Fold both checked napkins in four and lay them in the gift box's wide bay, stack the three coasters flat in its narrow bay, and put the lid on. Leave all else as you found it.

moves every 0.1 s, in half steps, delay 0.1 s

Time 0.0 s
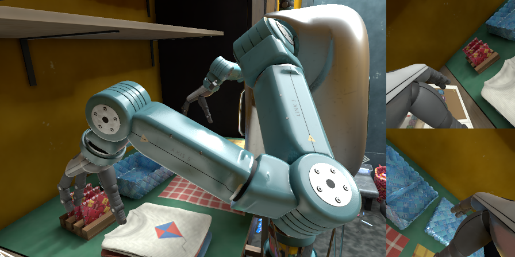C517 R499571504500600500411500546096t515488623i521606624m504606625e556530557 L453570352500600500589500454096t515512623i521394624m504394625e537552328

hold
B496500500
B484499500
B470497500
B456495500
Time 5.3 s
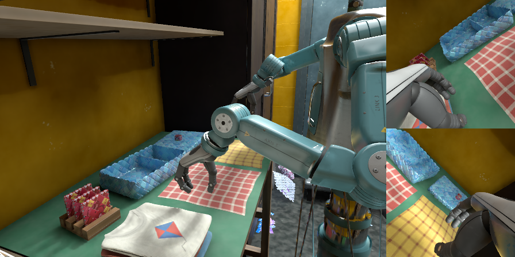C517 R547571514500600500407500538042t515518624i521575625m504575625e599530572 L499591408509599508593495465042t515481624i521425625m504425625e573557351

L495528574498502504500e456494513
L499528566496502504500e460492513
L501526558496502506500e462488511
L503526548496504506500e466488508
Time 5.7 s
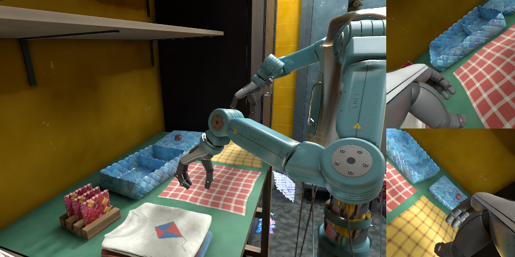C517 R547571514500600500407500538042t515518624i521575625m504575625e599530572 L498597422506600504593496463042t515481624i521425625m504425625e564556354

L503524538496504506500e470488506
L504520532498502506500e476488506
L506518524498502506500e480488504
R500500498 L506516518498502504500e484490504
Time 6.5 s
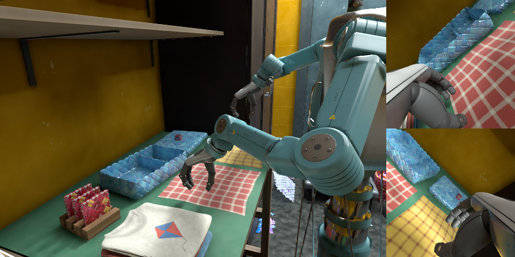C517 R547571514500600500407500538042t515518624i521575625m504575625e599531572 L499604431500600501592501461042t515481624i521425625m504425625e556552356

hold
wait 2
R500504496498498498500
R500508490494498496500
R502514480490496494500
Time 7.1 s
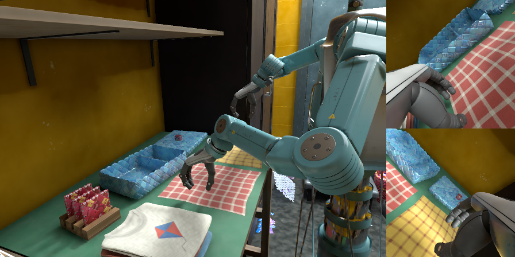C517 R547572513501600499407501537042t515518624i521575625m504575625e599531572 L499604431500600501592501461042t515481624i521425625m504425625e556552356

R504520472486494494500e500504498
R504524464482492492500e498502498
R507528456478490488500e498504496
R509530446472488486500e498508494
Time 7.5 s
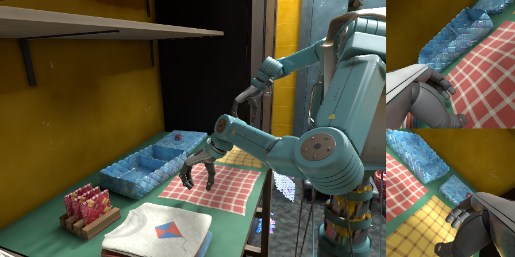C517 R548576506507599488406510532042t515518624i521575625m504575625e598532571 L499604431500600501592501461042t515481624i521425625m504425625e556552356

R513530438468490484500e498510494
R515528432462492481500e498512492
R515526426458492481500e498514492
R515520420452494479500e498514492
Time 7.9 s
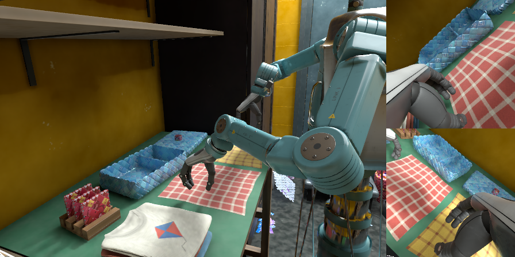C517 R552582492521592466407529520042t515518624i521575625m504575625e598534569 L499604431500600501592501461042t515481624i521425625m504425625e556552356

R515512416448498479500e498516490
R511504416444502479500e500516490
R507496418440506477500e500518490
R497486420438512477500e498518488
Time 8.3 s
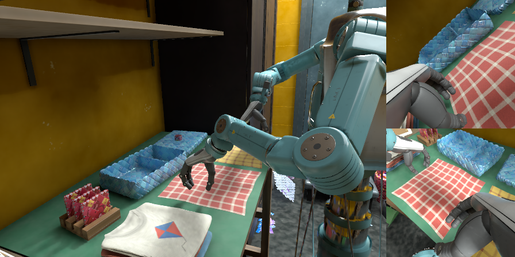C517 R555583473535568436413548504042t515518624i521575625m504575625e597538567 L499604431500600501592501461042t515481624i521425625m504425625e556552356

R485476428436520477500e498520488
R471470438434528477500e500520486
R455466451432534477500e502522486
R438464467432542477500e500522484
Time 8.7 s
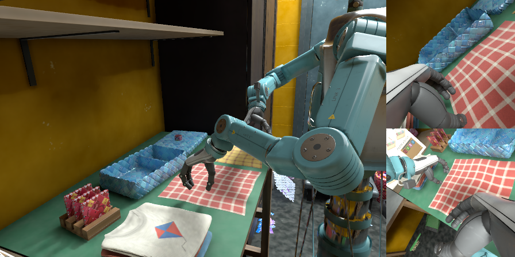C517 R551576457530525408422562491042t515518624i521575625m504575625e596542563 L499604431500600501592501461042t515481624i521425625m504425625e556552356

R420462485432552473500e500524482 L500502500
R406458505428560467500e500526478
R394458527421568459500e500528474
R383460548409574447500e498530470
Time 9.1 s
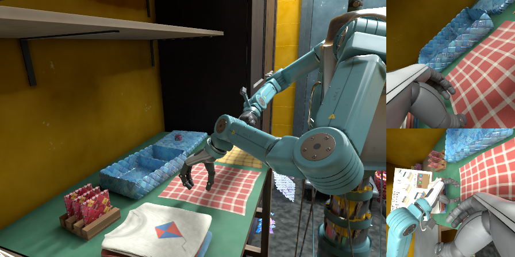C517 R532566455493473404432572485042t515518624i521575625m504575625e596547559 L499604431500600501592501461042t515481624i521425625m504425625e556552356

R381466570395576435500e496532464
R393476583381572428500e495532462
R413490585373564430500e495532460
R437504577373556436500e497530460
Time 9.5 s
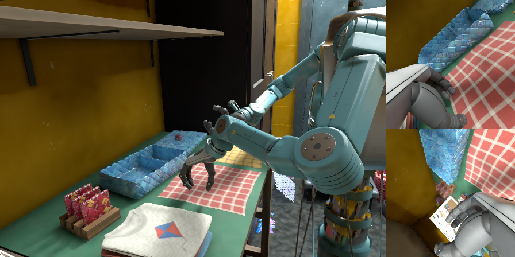C517 R507558471431438464455577454042t515518624i521575625m504575625e596554551 L499604431500600501592500461042t515481624i521425625m504425625e556552356

R455518567375550444500e499526460
R471532558377546450500e501524460
R483544550379546456500e501524462
R495554540383548460500e500522464
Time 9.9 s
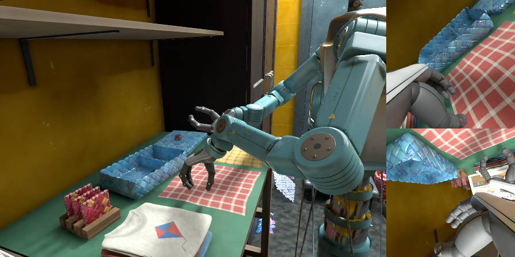C517 R497564488411474538455532417042t515518624i521575625m504575625e596559543 L499604431500600501592501461042t515481624i521425625m504425625e556552356

R508562530388548464500e502520464
R518562520396550467500e504518466
R524562510402550471500e504518466
R528560500408550473500e504516468
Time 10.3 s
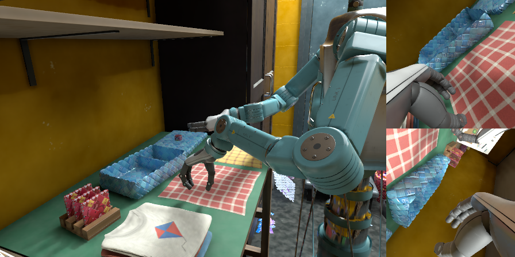C517 R500579495432539562428484432042t515518624i521575625m504575625e596563536 L499604431500600501592501461042t515481624i521425625m504425625e556552356

R532558494416552475500e504514470
R536552488424552477500e502512470
R536546484432550479500e504512472
R536538483442546481500e504510476
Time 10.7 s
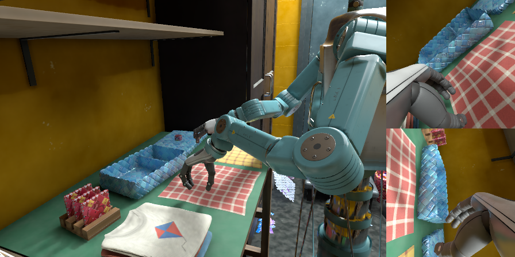C517 R508593493465582544406472479042t515518624i521575625m504575625e597566530 L499604431500600501592501461042t515481624i521425625m504425625e556552356

R534534482448544481500e504510478
R532528482456540481500e504508480
R530524482462536483500e502506480
R526518482470532486500e502504484
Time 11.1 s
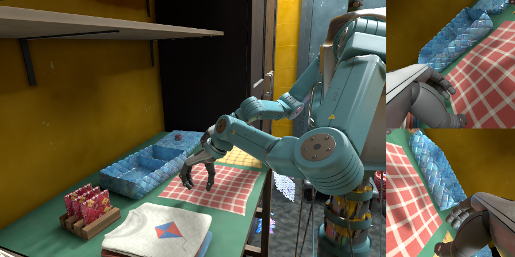C517 R516600488488597519403484517042t515518624i521575625m504575625e598568526 L499604431500600501592501461042t515481624i521425625m504425625e556552356

R522514486476526488500e502504488
R518510488480520490500e502504490
R514508492486516494500e502502492
R508506494492510496500
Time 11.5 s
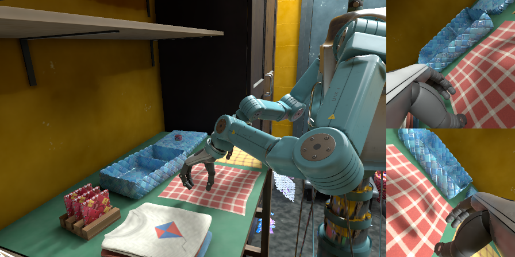C517 R521603485498600503407497536042t515518624i521575625m504575625e599568523 L499604431500600501592501461042t515481624i521425625m504425625e556552356

hold
hold
R500500500500500500500
hold
hold
